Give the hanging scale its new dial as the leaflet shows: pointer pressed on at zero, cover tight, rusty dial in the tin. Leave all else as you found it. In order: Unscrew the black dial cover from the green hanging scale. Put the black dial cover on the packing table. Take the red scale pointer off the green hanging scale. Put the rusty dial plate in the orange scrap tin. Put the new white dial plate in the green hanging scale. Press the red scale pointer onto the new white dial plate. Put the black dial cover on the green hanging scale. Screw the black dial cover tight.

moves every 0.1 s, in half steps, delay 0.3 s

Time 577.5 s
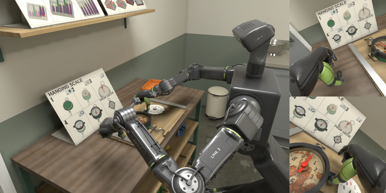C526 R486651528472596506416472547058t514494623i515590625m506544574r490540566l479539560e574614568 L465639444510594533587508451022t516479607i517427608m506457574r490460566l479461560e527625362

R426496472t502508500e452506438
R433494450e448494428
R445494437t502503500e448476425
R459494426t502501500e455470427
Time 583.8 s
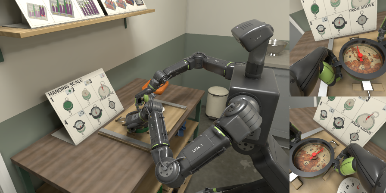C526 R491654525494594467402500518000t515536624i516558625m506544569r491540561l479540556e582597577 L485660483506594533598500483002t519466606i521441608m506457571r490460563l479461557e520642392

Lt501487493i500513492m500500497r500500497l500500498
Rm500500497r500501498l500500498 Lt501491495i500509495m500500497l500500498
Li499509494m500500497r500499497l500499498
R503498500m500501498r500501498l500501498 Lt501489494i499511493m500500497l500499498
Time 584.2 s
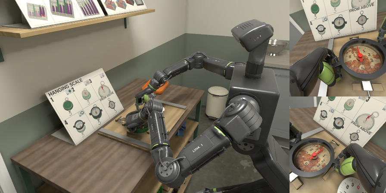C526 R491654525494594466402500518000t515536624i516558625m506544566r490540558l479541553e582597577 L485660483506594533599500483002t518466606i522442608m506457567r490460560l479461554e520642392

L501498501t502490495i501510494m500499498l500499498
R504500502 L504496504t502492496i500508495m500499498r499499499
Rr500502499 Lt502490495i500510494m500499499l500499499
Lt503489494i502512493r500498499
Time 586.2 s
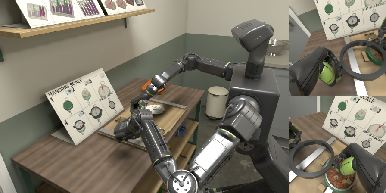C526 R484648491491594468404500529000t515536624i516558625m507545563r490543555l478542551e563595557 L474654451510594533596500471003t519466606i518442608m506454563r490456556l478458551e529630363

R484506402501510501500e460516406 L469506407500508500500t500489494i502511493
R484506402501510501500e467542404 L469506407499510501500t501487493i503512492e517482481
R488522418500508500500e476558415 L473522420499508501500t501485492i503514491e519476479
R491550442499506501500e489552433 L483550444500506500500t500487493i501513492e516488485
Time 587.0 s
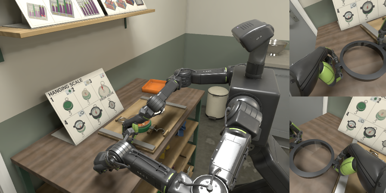C526 R477659455487594469409501540000t515536624i516558625m507545563r490543555l478542551e550608524 L462665416514594532592500460003t518466606i520442608m506454563r490457556l478458551e540619348

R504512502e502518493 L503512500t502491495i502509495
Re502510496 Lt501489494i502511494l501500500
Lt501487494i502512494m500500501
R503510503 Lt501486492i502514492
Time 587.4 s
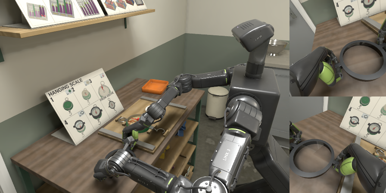C526 R477664455486594468409500541000t515536624i516559625m507545563r490543555l478542551e551614523 L462670416513594532592501460003t518466606i519442607m506454562r490457555l477458551e540621349

L504510502t501484491i502515491
Rt502516494i503483493 L504510502499502499500t500492496i500508496
Rt499500500i500499500 Lt501500500i501501500m500500499
Rt500498500i500502500 Lt501503501i502499500
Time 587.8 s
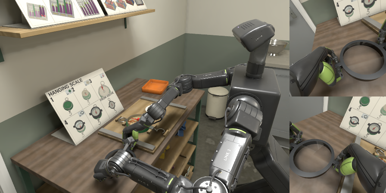C526 R477664455485594468409499540000t516536624i516559625m507545563r490543555l478542551e551614523 L462670416513594532592501460003t518466606i519441607m506454563r490457555l478458550e540621349

Rt500496500i500504500 Lt500505502i501496500
Rt500494500i500506500m500500502r500499502l500499501 Lt500505500i501496500
Rt500494500i499505500m500499505r500498506l500499503 Lt500502499i500496500m500500501r500501501l500501501
Rt500496500i499502500m500499503r500499504 Lt499501499i498497500m500502506r500502504l500502503
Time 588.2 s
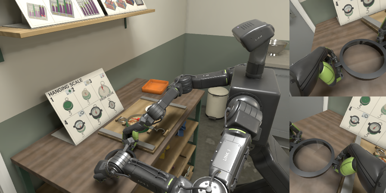C526 R477666455486594469409500540005t515533624i516561626m507545563r490543555l478542551e551615523 L462672416514594531592500460007t519469607i520440607m506454562r490457555l478458550e540621349

Rm500499506r500497504l501499506 Lt499500500m500502508l501503504
R501488501t500489501i500510500m500500505r500498504 L501488501t499502501i498497501m500502507r500502506l501501504
R501476501m500500505l500500503 L501476501m500500506r500500504
R503452503t500492500l500500502 L504454507499502501500t499501500i499499500r500500504l500500502
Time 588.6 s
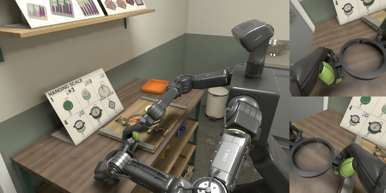C526 R477666455486594469409500540012t515528624i515566626m507543568r490541561l478540555e551615523 L462672416514594531592500460011t518472606i519435607m506456567r490459559l478460553e540621349

R504422507m500500502r500500502 L508432520499504501500m500499503r500500502l500500502
R506414527501502501500 L512432544497510503500r500500502
R511428558503504503500r500501501l500499501 L518454577494520503500m500500501r500500502l501500502
R515450585501504504500r500501501 L520476599493526504500
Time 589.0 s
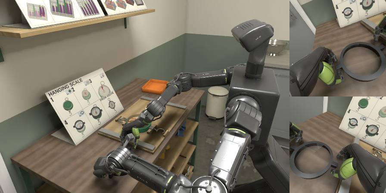C526 R477656455486594469409500541027t515518624i515576626m507543573r490539564l478540559e550609525 L462663418514594531591500459013t517473606i517433607m506456573r490459564l478460557e539619348

R518470599501506504500 L522484607491526505500r500501501
R519480604503506506500 L523484605491526505500l500500501
R519482604503506506500e535500577 L523482602493528507500
R520484602503504506500 L525484601493528507500
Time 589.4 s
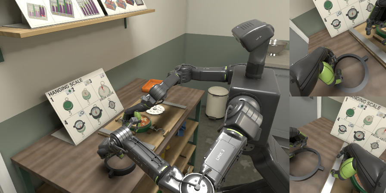C526 R479644472482594471410497544027t515517624i515576626m507543574r491540566l478539560e554602540 L466656437515596523582500443013t517473606i517433607m506456574r490459566l479460558e530626359

R523490602504500504500 L523484602491526505500
R526496602503496506500 L523486602491528505500
R529504602503492506500 L526488597493532507500
R536512601503488506500 L528490587496532507500
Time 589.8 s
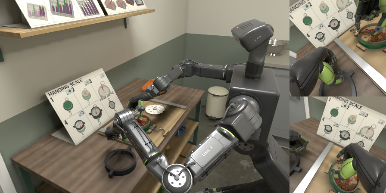C526 R483641495477594473412491546027t515517624i515576626m507543574r491540566l478539560e563602558 L471653459515598514569500428013t517473606i517433607m506456574r490460566l478460559e520630375

R540518597503484506500 L527492577496532507500
R540524594501480504500 L525498567496534507500
R539526590501480504500 L526500559497534508500
R532522574501482504500 L526502553498534507500
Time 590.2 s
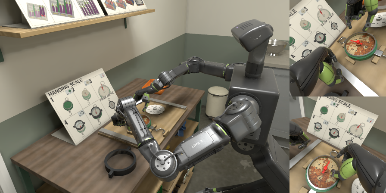C526 R490644517475593473409486538027t515517624i515576626m507543574r491540566l478539560e580604575 L476651478512599505549499413013t517473606i517433607m506456574r490460566l478460559e514630391

R522514549500488503500 L526502550498536507500
R514506526500494503500 L526504544497536506500
R505502509 L525504540497534506500
L523504539498534507500
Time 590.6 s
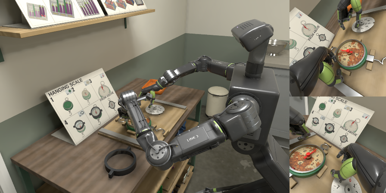C526 R497649533476593471405483526027t515517624i515576626m507543574r491540566l478539560e596605584 L481652491508600500524499403013t517473606i517433607m506456574r490460566l478460559e511630402

L525506540498536507500
L523504536498532507500
L521504530498526504500
L515502519500518503500
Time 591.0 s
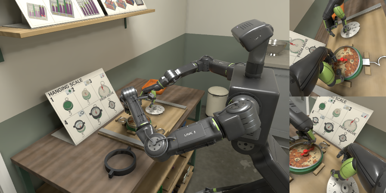C526 R498649534475592471405482525027t515517624i515576626m507543574r491540566l478539560e597606585 L486653500502600497497497400013t517473606i517433607m506456574r490460566l478460559e510629412

L507498507
L501498499500502500500
hold
hold
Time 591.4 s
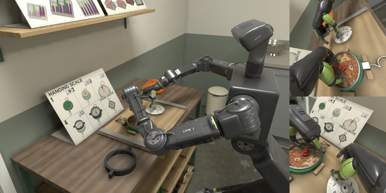C526 R498649535475592471405482525027t515517624i515576626m507543574r491540566l478539560e597606585 L489654504499600496483496401013t517473606i517433607m506456574r490460566l478460559e510628417

hold
hold
R500498497 L499498496
hold
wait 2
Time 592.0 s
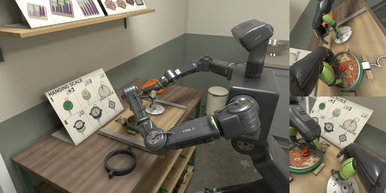C526 R498649534475592471405482525027t515517624i515576626m507543574r491540566l478539560e597606585 L489654504500600496483496402013t517473606i517433607m506456574r490460566l478460559e510628417

L502504496
L502510496
L500516497
L500520497
L500518497
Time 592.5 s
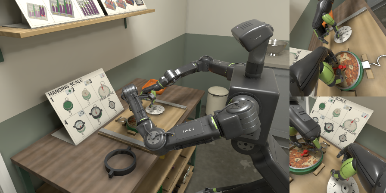C526 R497649534475592471405482525027t515517624i515576626m507543574r491540566l478539560e597606585 L489655504500600496483496401013t517473606i517433607m506456574r490460566l478460559e510629417

L500514497
hold
hold
L501498499
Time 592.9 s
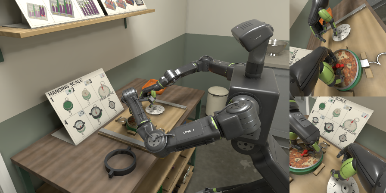C526 R497649534475592471405482525027t515517624i515576626m507543574r491540566l478539560e597606585 L488659504500600496483496402013t517473606i517433607m506456574r490460566l478460559e511631416

hold
Lt500495500i500505500
hold
Li500505500
Li500505500
Lt500499500i500505500
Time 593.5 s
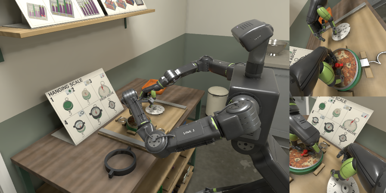C526 R497649534475592471405482525027t515517624i515576626m507543574r491540566l478539560e597606585 L488660504500600496483496401009t517471606i518436608m506456574r490460566l478460559e511631416

Lt500498500i500501500
Lt500497500i500499500
L502498496t500496500
Lt501495497i502508496m500500499r500500499l500500499
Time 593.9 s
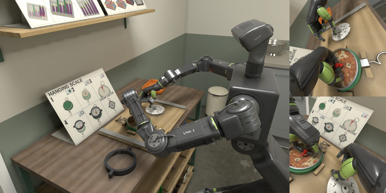C526 R497649534475592471405482525027t515517624i515576626m507543574r491540566l478539560e597606585 L488660504500600496483496402004t517468606i518440608m506456574r490460566l478460559e511631416

Lt502488492i503516491m500500497r500500497l500500498
Lt502483489i504521487l501500497
R503496497 Lt502483490m500500497r500500497
Lt502484491i503519488m500500497r500500497l501499498
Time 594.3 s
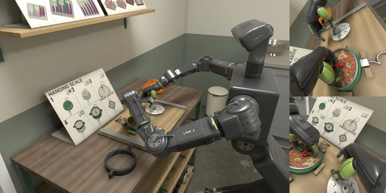C526 R497649534475592471405482525027t515517624i515576626m507543574r491540566l478539560e597606585 L488660503500600496483496401001t518465606i519440608m506456574r490460565l478460559e511631416

L503496497t502488494i503515491m500500497r500500497l501499498
L500494497500498500500t501492496i502512493m500500497r500500497l500500498
L500492497501484501500m500500497r500499497l500500498e497496489
L502494496501470501500t501493496i503511493m500500497l500500498
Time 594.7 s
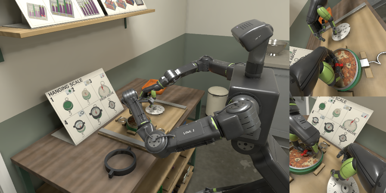C526 R498649534475592471405482525027t515517624i515576626m507543574r491540566l478539560e597606585 L488660504500600496483496401001t517464606i518441609m506456569r490460561l479460555e511631416

L502496496500464500500i502511494m500500497r500499498l500499498
L502498496500464500500t501491495i502513492m500500497r500499498l500499498
L502498496500464500500t501489494i502514491m500499498
L502496496500464500500t501487493i503516489r500499499l500499499
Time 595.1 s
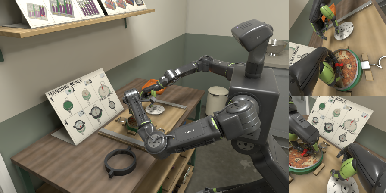C526 R498649534475592471405482525027t515517624i515576626m507543574r491540566l478539560e597606585 L488659504500600496498496400001t518465606i519441609m506456566r490459558l479460553e511631413

L502496496501462501500t502485492i504518488r499499499
L502498496501464501500t502483490i503520486r499498499
L502498496500478500500i503520485
hold
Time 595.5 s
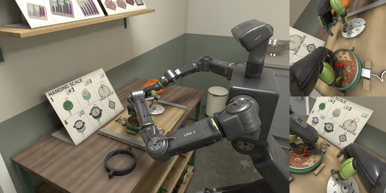C526 R498649534475592471405482525027t515517624i515576626m507543574r491540566l478539560e597606585 L488659503501600496525496403001t518465605i520441609m506455563r490458556l478458551e512633411

hold
R500498497 L500492497t502484491i504519487
R500498494501500499500 L502484496t501488494i503515490m500499499
R497498486504502496500 L502476496t501491496i503512492
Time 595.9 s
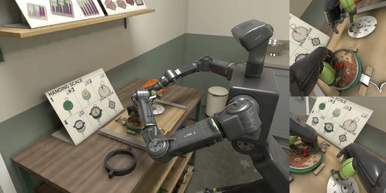C526 R498649534475592471405482525027t515517624i515576626m507543574r491540566l478539560e597606585 L488659503501600497538496408002t518465606i518441609m506455563r490457556l478458551e512633411

R492496472507506493500 L500474492t501495498i501510494
R484496449512512489500 L496480467500502500500t500499500i498506497
R477494430516518485500 L490490438500504500500t501500500i498504497m500501501r500500501
R475492422520522483500 L485500412500506500500i500503498m500501503r500501502l501501502
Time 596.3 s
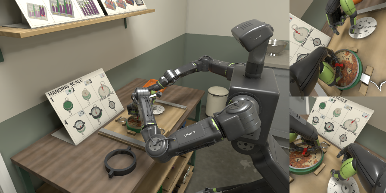C526 R497649532477593473405484526027t515517624i515576626m507543574r491540566l478539560e593605583 L488656503501600496538496408002t518465606i522441609m506454562r490457556l478458551e511631411

R475492419522522482500 L484508402500506500500t500499500m500501504r500501503
R476494420522520482500 L484510399500506500500l501501503
R478494427520518483500 L485508401500506500500m500501502r500501502
R483496444514514486500 L485508401500506500500m500500502
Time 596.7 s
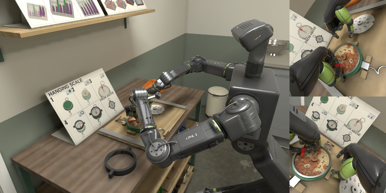C526 R492649518485598487408491538027t515517624i515576626m507543574r491540566l478539560e573601569 L486655488501600496535496407003t518467606i518442608m506455564r490458557l478459552e513632396

R491496464509510492500 L485510401499506499500
R499496484506506497500 L482510403499506499500
L479512406
R503498503 L474514412500502500500e528478443
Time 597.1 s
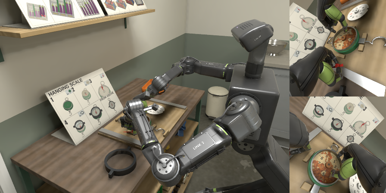C526 R488648504497600500412497548027t515517624i515576626m507543574r491540566l478539560e559598552 L482657466501600497531497405003t518467607i518442608m506456567r490459560l479459554e519630377

L471516420
L476512443499502499500
L484508466
L493502487
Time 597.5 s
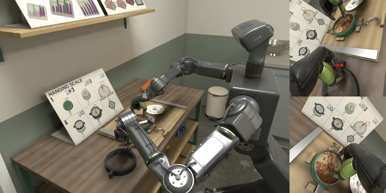C526 R488648503497600502413496550027t515517624i515576626m507543574r491540566l478539560e559598551 L476661446501600497529497404003t518467607i518442608m506456568r490459560l479459554e526626364

hold
hold
L503498500
hold
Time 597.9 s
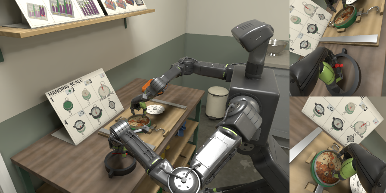C526 R488648503497600502413496549027t515517624i515576626m507543574r491540566l478539560e559598551 L472663439502600496528496404003t518467607i518442608m506456568r490459560l479459554e526626363

R501498501
R503498503
hold
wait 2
R503506500t500502500i500497500
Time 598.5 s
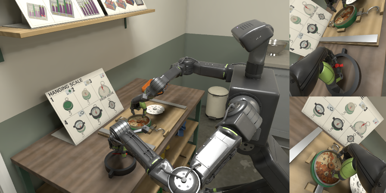C526 R488648504497600502413496549027t515517624i515576626m507543574r491540566l478539560e559598551 L472663439502600496528496404003t518467607i518442608m506456568r490459560l479459554e527626363

R503516500t500507499i500492499m500500499r500500499l501500498 L503498500501500501500
R503526500t500502500i500497500m500500501r499500500l501500500 Lt499498499r500500501l500501501
R503532500t500507499i501493499m500500499r500500499l500500499
R503530500t500501500i500499500m500500501r500500501l500500501 L503496503
R503520500t500500501i500502500
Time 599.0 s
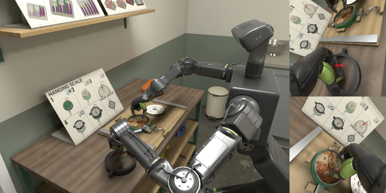C526 R488651504497600502413496549021t515521624i515571625m507543573r490540566l479539559e559599551 L473663439501600497528497404003t518467607i518442608m506456568r490459560l479459554e527626363

R503510500
hold
hold
Rt500506500i500496500
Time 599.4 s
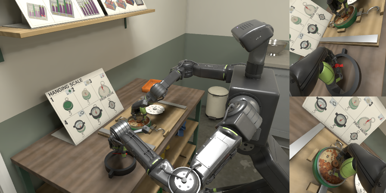C526 R488657503497600502413496550019t515523624i516571625m507543574r490540566l479539560e559602551 L473663439501600497528497404003t517467607i518442608m506456568r490459561l478460555e527626363

R501498501
Rt500506499i500496500
Rt500506500i500496500
Ri500496500
Rt500499500i500498500
